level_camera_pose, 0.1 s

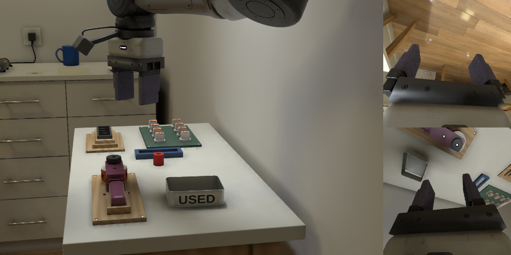R -99 172 937, 0 100 0, -73 0 69, 55. L -495 131 907, 0 100 0, -94 0 -33, 94. Camera 344, 0 24 97, 100 -1 0
R475543484500600500427500569055 L376533477500600500406500467094

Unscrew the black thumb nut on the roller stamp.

R471550484500600500463500593055
